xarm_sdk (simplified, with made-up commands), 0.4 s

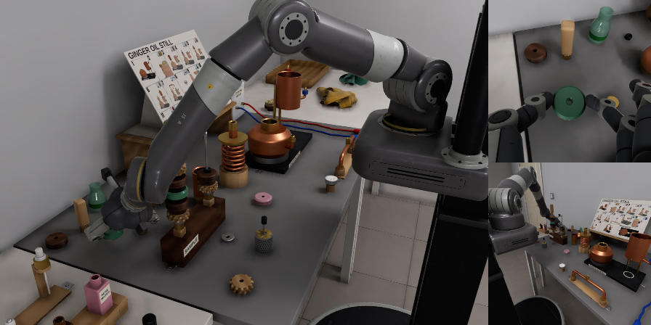R 681 378 849, 64 -23 -74, -33 -94 2, 48, tips 0 -37 175, 30 99 175, 0 34 177, -30 106 169. Base. Camera 17 1076 1477, 36 -82 -44, -91 -41 0
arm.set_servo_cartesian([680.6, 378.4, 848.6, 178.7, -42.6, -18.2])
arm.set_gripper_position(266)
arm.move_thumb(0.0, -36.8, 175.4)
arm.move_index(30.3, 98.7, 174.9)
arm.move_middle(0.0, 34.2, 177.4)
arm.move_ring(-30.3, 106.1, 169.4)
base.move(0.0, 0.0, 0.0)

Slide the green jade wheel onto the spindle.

arm.set_servo_cartesian([695.1, 371.1, 945.6, 178.8, -42.6, -21.9])
arm.set_gripper_position(185)
arm.move_thumb(0.0, -26.2, 173.2)
arm.move_index(30.3, 94.7, 176.3)
arm.move_middle(0.0, 17.9, 173.1)
arm.move_ring(-30.3, 99.2, 174.1)
